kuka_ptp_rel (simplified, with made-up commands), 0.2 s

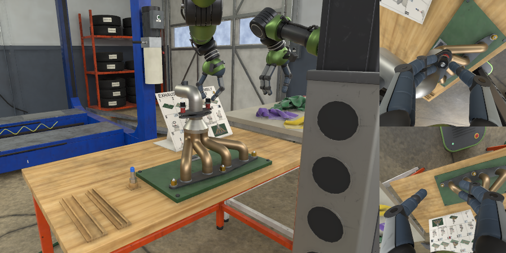R joints 3 -24 132 -42 -109 -96, 290 -300 321, 0 1 -100, 18 98 1, 62, tips 0 -40 145, 12 39 146, -12 39 147. L joints -40 41 45 28 -95 73, 531 -190 283, 15 10 -98, -82 -54 -19, 23, tips 0 21 146, 12 -19 146, -12 -19 146. Torso joints 829. Base. Camera -313 571 453, 76 -60 -25, -62 -78 -1

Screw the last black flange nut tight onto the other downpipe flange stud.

R: GRIP(62.4)
L: PTP_REL {A1 -0.37, A2 -2.43, A3 4.34, A4 -2.53, A5 10.10, A6 22.96}
L: GRIP(23.1)
